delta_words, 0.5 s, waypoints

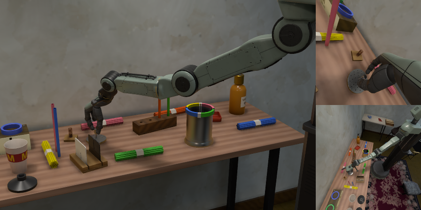R -262 753 1688, 12 99 4, -74 6 67, 12, tips 38 37 149, 27 88 150, 7 48 78, -22 173 117. Camera 814, 0 36 93, 100 0 0

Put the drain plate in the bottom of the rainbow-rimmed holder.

R down 1 tipaway 0 close 12t499511498i501496500m500500500r500500500
